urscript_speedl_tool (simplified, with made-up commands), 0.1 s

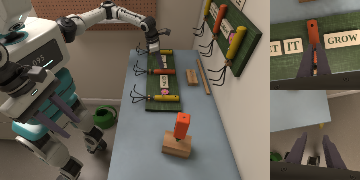R -209 411 261, 34 94 -4, -38 10 -92, 40. L 129 602 786, 31 95 -4, -7 -2 -100, 8. Base. Camera 1545, -3 71 70, 100 5 0

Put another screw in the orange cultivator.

right: speedl(in_tool([0.000, 0.000, 0.000, 0.00, 0.00, 0.00]), a=5)
right: rq_move(176)
left: speedl(in_tool([-0.013, -0.003, 0.057, 0.00, 0.00, 0.00]), a=5)
left: rq_move(255)
set_base([0.000, 0.000, 0.00])
